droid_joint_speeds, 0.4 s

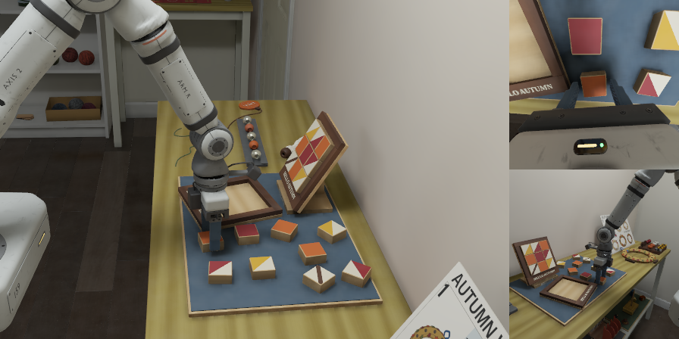R joints -23 37 116 0 27 7, 497 182 38, 0 0 -100, 27 -96 0, 59. Torso joints 504. Base. Camera 533 -905 780, 4 88 -47, 100 -2 4

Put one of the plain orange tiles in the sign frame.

[0.00, 0.00, 0.00, 0.00, 0.00, 0.00, 0.67, 0.000, 0.000, 0.000, 0.000]
